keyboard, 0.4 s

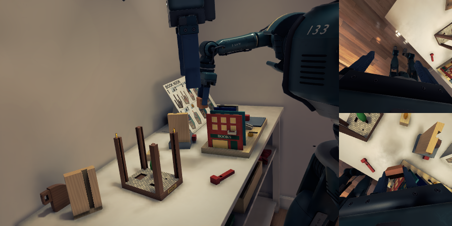R 104 291 1114, -20 98 -5, -27 -1 96, 39. L 24 69 449, 0 100 0, -2 0 100, 110. Base. Camera 540, -3 28 96, 99 11 0

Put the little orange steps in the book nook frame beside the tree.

R> a92 r3 s58 e18 x39
